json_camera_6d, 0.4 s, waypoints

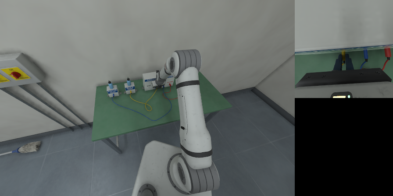R 91 -106 958, -7 25 97, 97 -21 13, 10. Base. Head 16 52. Camera 735, 0 -62 -79
{"arm": {"position": [0.091, -0.106, 0.958], "rotation": [-0.238, -0.944, 0.227, 0.969, -0.214, 0.126], "gripper": 0.010}, "base": [0.000, 0.000, 0.000], "head": [0.280, 0.902]}

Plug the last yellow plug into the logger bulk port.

{"arm": {"position": [0.091, -0.106, 0.958], "rotation": [-0.239, -0.945, 0.225, 0.968, -0.215, 0.126], "gripper": 0.025}, "base": [0.000, 0.000, 0.000], "head": [0.277, 0.902]}
